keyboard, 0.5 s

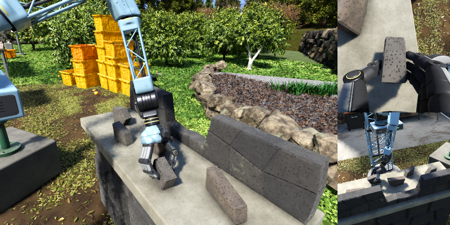R -11 510 673, 24 87 -43, -88 1 -48, 55, tips 0 -40 177, 30 38 179, 0 39 178, -30 39 178. Camera 568, 1 37 93, 100 -3 0

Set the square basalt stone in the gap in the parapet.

> d1 f4 s1 x18 thumb 0 21 -7 index 0 -12 -3 middle 0 -17 -3 ring 0 -17 -3
